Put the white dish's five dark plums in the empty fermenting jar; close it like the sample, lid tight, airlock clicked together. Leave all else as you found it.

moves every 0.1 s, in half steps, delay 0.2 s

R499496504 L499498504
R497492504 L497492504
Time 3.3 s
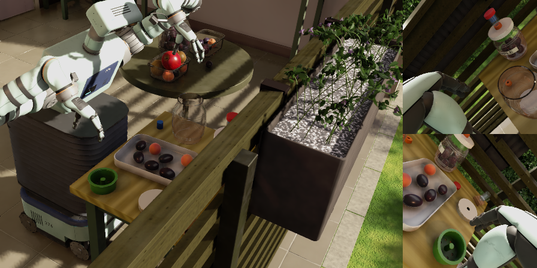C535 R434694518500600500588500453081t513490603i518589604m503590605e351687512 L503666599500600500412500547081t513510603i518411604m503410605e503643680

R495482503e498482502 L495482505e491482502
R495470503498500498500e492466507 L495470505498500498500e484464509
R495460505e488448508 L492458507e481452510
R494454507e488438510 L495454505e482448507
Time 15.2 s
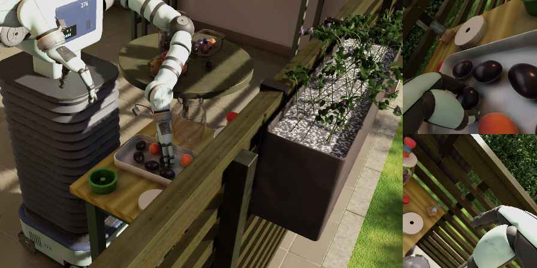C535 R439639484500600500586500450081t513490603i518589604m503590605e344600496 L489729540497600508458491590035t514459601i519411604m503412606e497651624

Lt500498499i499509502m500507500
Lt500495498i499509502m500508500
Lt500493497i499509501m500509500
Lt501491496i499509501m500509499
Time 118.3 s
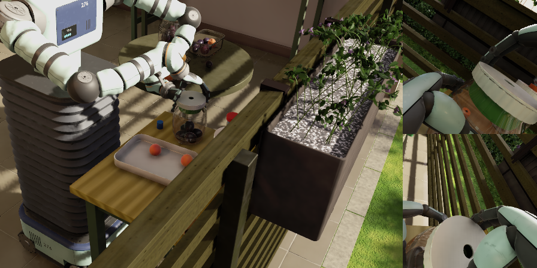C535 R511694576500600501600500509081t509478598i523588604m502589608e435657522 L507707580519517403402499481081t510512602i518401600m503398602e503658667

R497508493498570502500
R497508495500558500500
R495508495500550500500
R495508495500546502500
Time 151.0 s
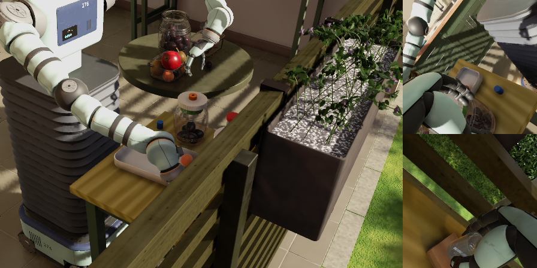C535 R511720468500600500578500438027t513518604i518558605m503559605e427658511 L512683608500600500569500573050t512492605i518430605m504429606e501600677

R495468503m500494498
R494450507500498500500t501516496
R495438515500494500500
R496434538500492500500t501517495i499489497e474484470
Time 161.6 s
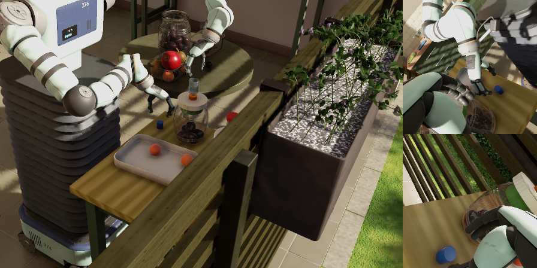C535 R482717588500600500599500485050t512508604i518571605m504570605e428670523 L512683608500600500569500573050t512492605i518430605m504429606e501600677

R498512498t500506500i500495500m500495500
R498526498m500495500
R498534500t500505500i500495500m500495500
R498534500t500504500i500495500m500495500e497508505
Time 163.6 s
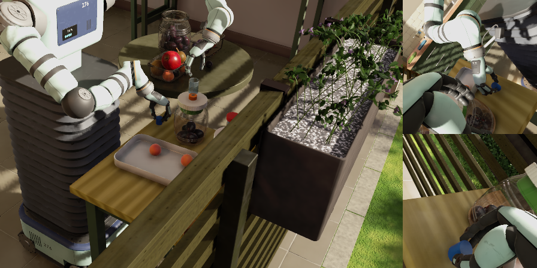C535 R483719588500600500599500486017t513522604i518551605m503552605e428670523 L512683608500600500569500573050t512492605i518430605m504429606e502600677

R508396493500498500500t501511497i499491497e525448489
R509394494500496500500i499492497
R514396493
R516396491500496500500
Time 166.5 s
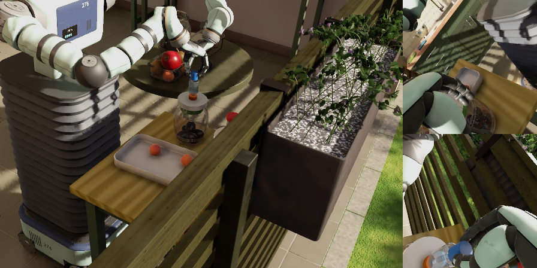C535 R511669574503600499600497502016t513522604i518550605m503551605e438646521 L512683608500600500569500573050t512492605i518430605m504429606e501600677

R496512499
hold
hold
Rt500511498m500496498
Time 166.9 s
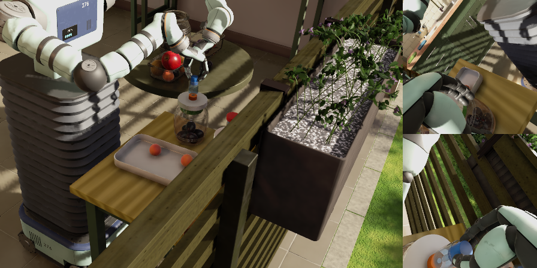C535 R511672574504600499600496502016t513522604i518550605m503551605e438648521 L512683608500600500569500573050t512492605i518430605m504429606e501600677

Rt500508498i500494498m500497498
Rt500503500i500498500m500499500
R496504499t500499500i500501500m500501500
Ri500502500m500502500
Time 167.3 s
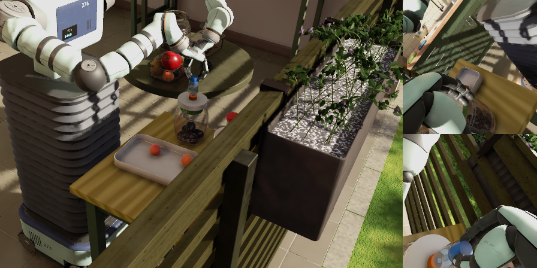C535 R511672574504600499600496502016t512521604i518550605m503551605e438648521 L512683608500600500569500573050t512492605i518430605m504429606e502600677

R496504497t500498500i500502500m500502500
Rt500498500i500503500m500503500
Rt501494500i500508500m500508500
Rt501493500i500512500m500510500
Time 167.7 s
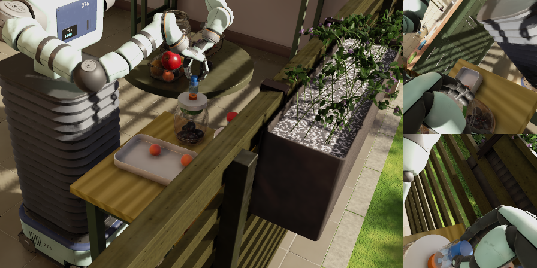C535 R511672574504600499600496502020t512520604i518552605m503553605e437648520 L512683608500600500569500573050t512492605i518430605m504429606e502600677

Ri500512500m501509500
Rt500499500i500508500m501506500
Rt500503500i500502500
Rt500504500i500497500
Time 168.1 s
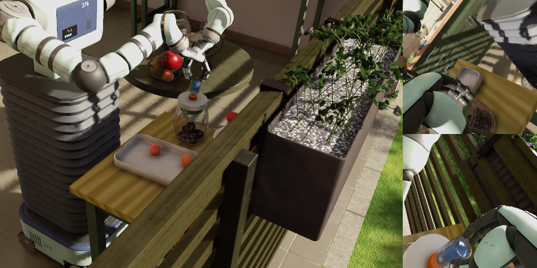C535 R511673574504600499600496502036t513514604i518563605m504561604e437648520 L512683608500600500569500573050t512492605i518430605m504429606e502600677

Rm500503501
R498498500i500497500
R494498501m500501502
R490496500m499497500
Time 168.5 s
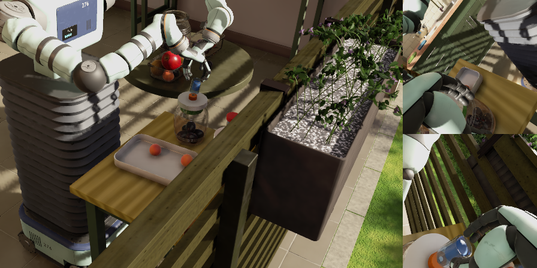C535 R511673574504600499600496502033t513517604i518562605m504564605e437648521 L512683608500600500569500573050t512492605i518430605m504429606e501600677

R486496499
R485496501e496508499
R490496500m500498500e498508502
R494496501
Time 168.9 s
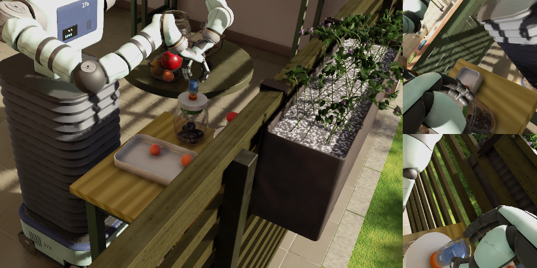C535 R510673574504600499600496502032t513517604i518561605m503562605e437649520 L512683608500600500569500573050t512492605i518430605m504429606e501600677

R496492499
R496486499
R496486499
hold
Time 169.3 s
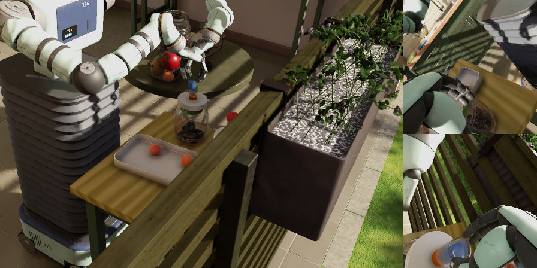C535 R509672574504600499600496502031t513517604i518561605m503561605e437649520 L512683608500600500569501573050t512492605i518430605m504429606e502600677

hold
hold
hold
hold
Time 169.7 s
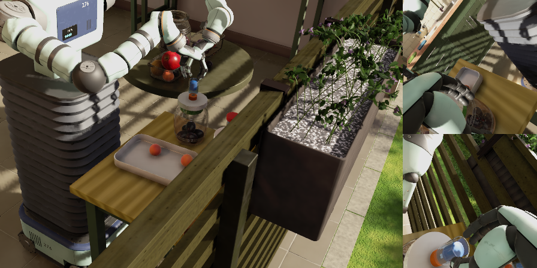C535 R509671574504600499600496502031t513517604i518561605m503561605e437648520 L512683608500600500569500573050t512492605i518430605m504429606e501600677

R500496500502500502500t500498500i500502500m500502500
R504496499501500504500t500496500i500504500m500505500
R506500499501500504500m500504500
R504502499
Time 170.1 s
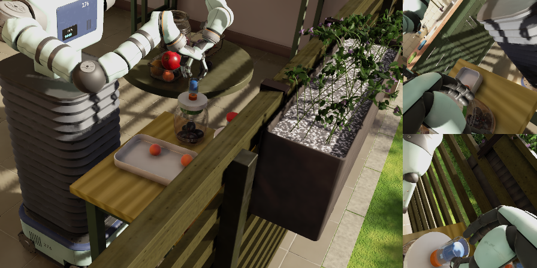C535 R509671575502600500600498502033t513517604i518562605m503562605e437648520 L512683608500600500569500573050t512492605i518430605m504429606e501600677

R500504498500500502500
R498508498
hold
hold
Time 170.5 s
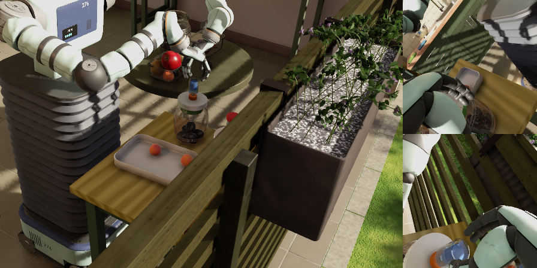C535 R511672574500600500600500502039t513514604i518565605m503565605e438648521 L512683608500600500569500573050t512492605i518430605m504429606e501600677

hold
Rt500505500i500495500m500495500
hold
Rt500505500i500495500m500495500
Rt500504500i500495500m500495500
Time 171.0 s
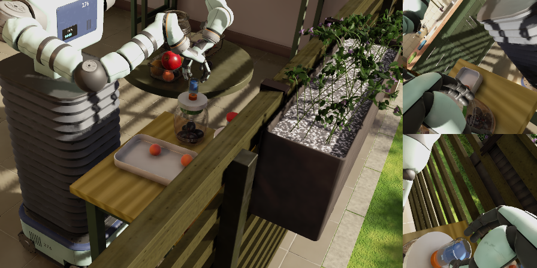C535 R511673574500600500600500502034t513516604i518562605m503563605e438648521 L512683608500600500569500573050t512492605i518430605m504429606e501600677

hold
Rt500506499i500496499m500498499
R496502499
R498508500t500507499i500496499m500498499
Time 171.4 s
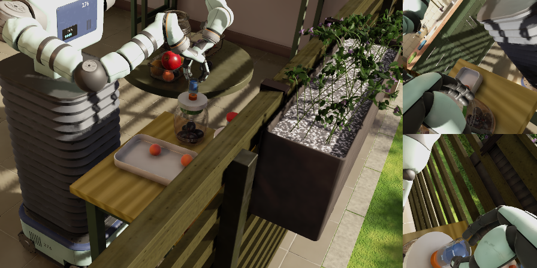C535 R511673574500600500600500502027t513519604i518558605m503558605e438648521 L512683608500600500569500573050t512492605i518430605m504429606e501600677

R498512500
R498518498
R498524498
R498528498t501509499
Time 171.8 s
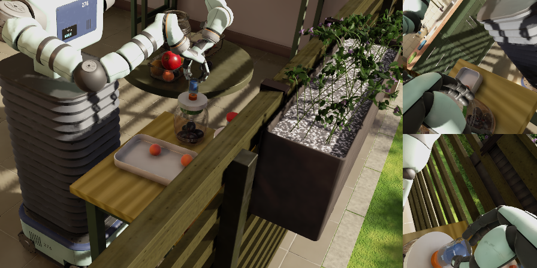C535 R511674574500600500600500502027t513519604i518558605m503558605e438649521 L511683608500600500569500573050t512492605i518430605m504429606e502600677

R498528498
Rt501511498i499494499m501496500
hold
Rt501513498i499492499
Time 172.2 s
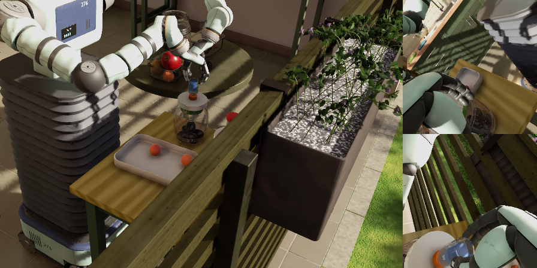C535 R511675575501600500600499502027t513518604i518558605m503558604e437650522 L511683608500600500569500573050t512492605i518430605m504429606e502600677

R498524498
R498526498t501515497i500491498m500495499
R498528498
R498530498t501517496i500490498m500494499
R499532496t501518496i499490498
Rt502520495i499489497
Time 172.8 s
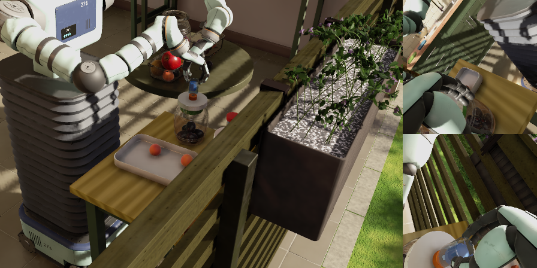C535 R511675575501600500600499502026t513518604i518557605m503558604e437650522 L511683608500600500569500573050t512492605i518430605m504429606e502600677

hold
Rt502521494i499488497m501493499
Rt502522494i499487497
R498530498t502523494i499486497
R498524498t502524493i500486496m500492499
R496514499t502525493i500485496
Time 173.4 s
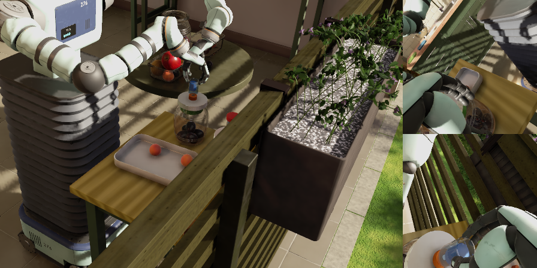C535 R511675574501600500600499502026t513519604i518557604m503558604e437650522 L511683608500600500569500573050t512492605i518430605m504429606e502600676

R496510499t502520495i499489497m500494499
Rt501515497i499492498m501495499
R496510499t501512498i499494499m501497500
R496504499t501510499i500495499
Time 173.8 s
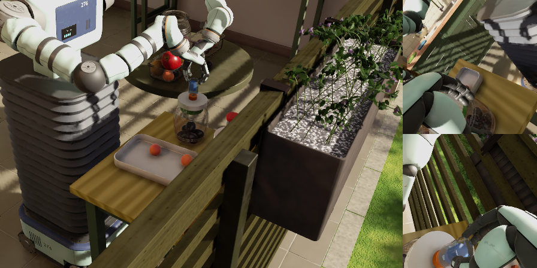C535 R511675575500600500600500502026t513519604i518557605m503558604e438650522 L512683608500600500569500573050t512492605i518430605m504429606e502600677

R496502499t501508499i500496500m500498500
Rt500507499i500497499
Rt500506499
Ri499497500
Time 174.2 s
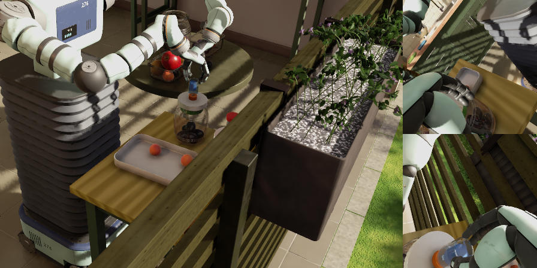C535 R511674574500600499600500502028t513518604i518558605m503558605e438649521 L512683608500600500569500572050t512492605i518430605m504429606e502600677

Rt500505500i499498500m501498500
R496502499t500502500i500499500m500499500
R496500499t500501500i501500500m500499500
R496498499t500499500i501501500m500501500
Rt500498500i500501500m500502500
R496496499t500498500i500502500m500503500
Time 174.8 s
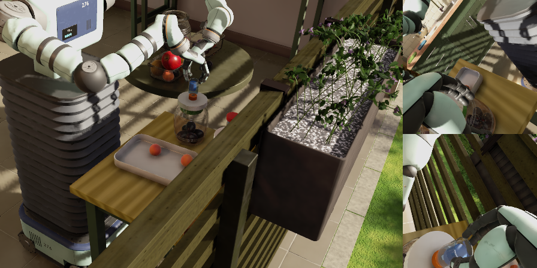C535 R511674574500600499600500502030t513517605i519559605m503559605e438649521 L512683608500600500569500573050t512492605i518430605m504429606e501600677

R496490499t500497500i500503500m500503500
R496490501t500497500i500505500m500505500
hold
R498496500i499503500
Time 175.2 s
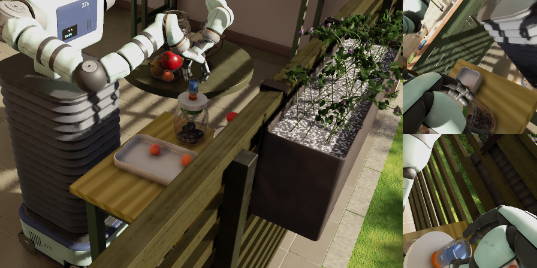C535 R511673575500600500600500502036t513514605i519563605m503563605e438648521 L512683608500600500569500573050t512492605i518430605m504429606e501600677

hold
hold
R496470497500502500500t500495500i500505500m500505500
R495448493500508500500t500490500i500510500m500510500
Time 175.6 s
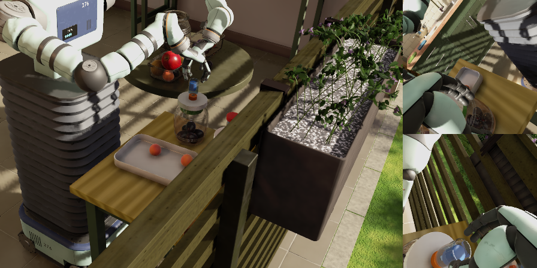C535 R511673575500600500600500502040t513513605i518565605m503565605e438648521 L512683608500600500569500573050t512492605i518430605m504429606e501600677

R498460471502520500500t500488500i500512500m501512500
R500486443500528500500
R502516421500532500500
R503540409500532500500
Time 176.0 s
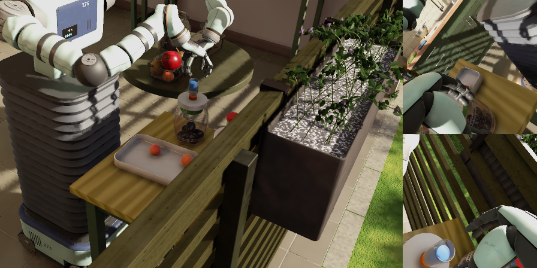C535 R511666568500600500599500489063t513502605i518577605m504577605e438643519 L512683608500600500569501573050t512492605i518430605m504429606e501600677

R501550406500530500500
R501552408498530500500
R503552409498532500500
R503550409500532498500
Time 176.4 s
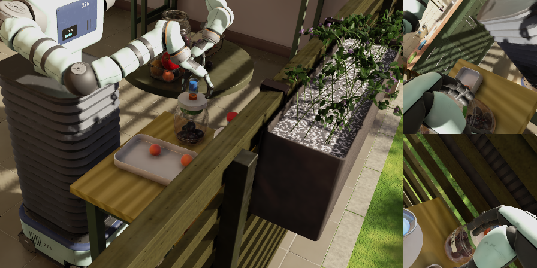C535 R513676548499600500594501466066t513500605i518578605m504578605e431648512 L512683608500600500569500573050t512492605i518430605m504429606e501600677

R501550408500530498500
R501552406498530500500
R501554408498530500500
R502554411498530500500
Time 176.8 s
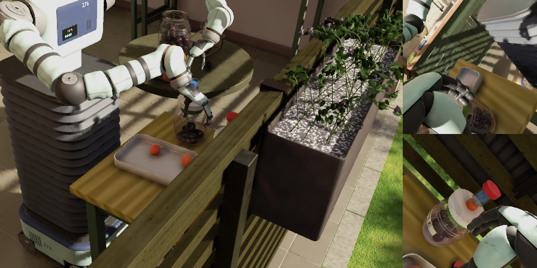C535 R514689527500600500583500445066t513500605i518578605m504578605e426653508 L512683608500600500569500573050t512492605i518430605m504429606e501600677

R501560416500532500500
R501568425500534500500
R500580441498534500500
R501584457498530498500
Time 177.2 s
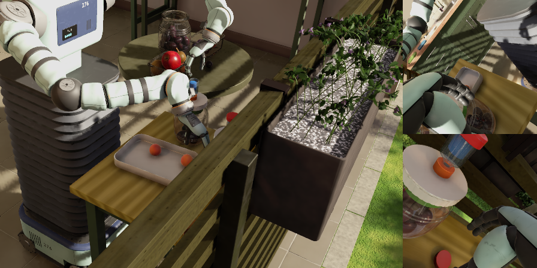C535 R515703508499600501567501426066t513500605i518578605m504578605e425657509 L512683608500600500569500573050t512492605i518430605m504429606e501600677

R499574477498522498500
R497556493498514500500
R498530502
hold
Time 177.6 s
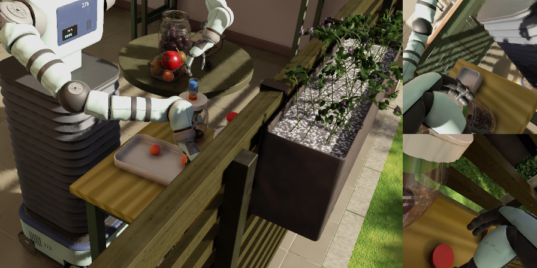C535 R515719502499600500553500415066t513500605i518578605m504578605e428663516 L512683608500600500569500573050t512492605i518430605m504429606e501600677

hold
hold
R498504500t500502500i500498500m500497500
R498512500t500504500i500495500m500495500
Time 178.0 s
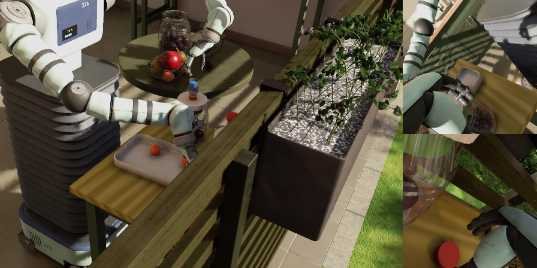C535 R515721502500600500553500415066t513500605i518578605m504578605e429663517 L512683608500600500569500573050t512492605i518430605m504429606e501600677

R498514500t500504500
R498514502t500504500i500495500m500495500
R496522501t500504500i500495500m500495500
R496532501t500504500i500495500m500495500
